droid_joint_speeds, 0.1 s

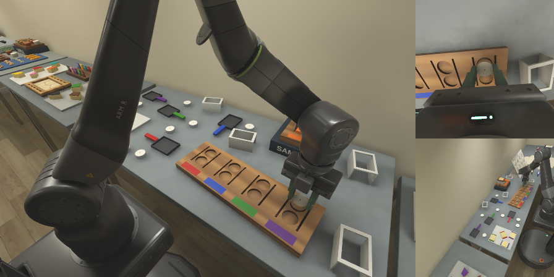R joints 40 43 88 0 50 -33, 401 -368 54, 0 0 -100, -11 -99 0, 37. Torso joints 500. Base. Camera 26 -385 512, 60 50 -62, 60 -80 -5

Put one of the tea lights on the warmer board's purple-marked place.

[0.00, 0.05, 0.01, 0.00, -0.07, 0.00, 0.69, 0.000, 0.000, 0.000, 0.00]
